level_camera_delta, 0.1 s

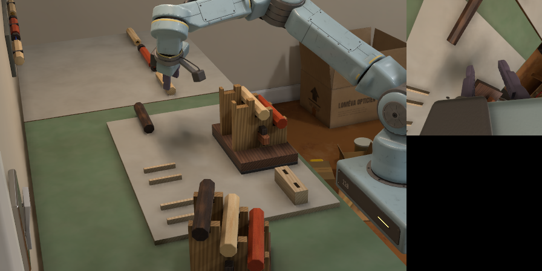R -113 603 1510, -11 92 38, 42 -31 86, 40. Camera 751, -2 45 89, 100 4 0

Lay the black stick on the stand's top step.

R460532521496543519500
